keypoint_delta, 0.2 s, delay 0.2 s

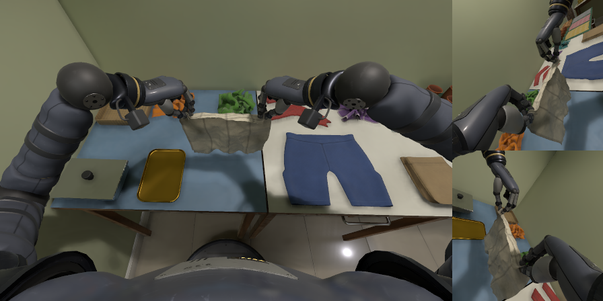R 102 358 346, -18 97 18, -68 -26 68, 0, tips 14 41 125, 24 50 126, 5 50 126, -10 43 56, -22 42 51. L -109 358 346, 18 97 18, -68 26 -68, 0, tips 16 -44 122, 23 -58 125, 5 -53 124, -10 -43 55, -22 -42 51. Base. Head 0 57. Camera 616, 0 84 54, 100 0 0

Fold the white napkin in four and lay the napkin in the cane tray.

R500531488500501499500501499t504522491i496487494m500489494r500500500l500500500 L499531488500500499500500499t501486494i498510496m501506497r500500500l500500500 B500500500
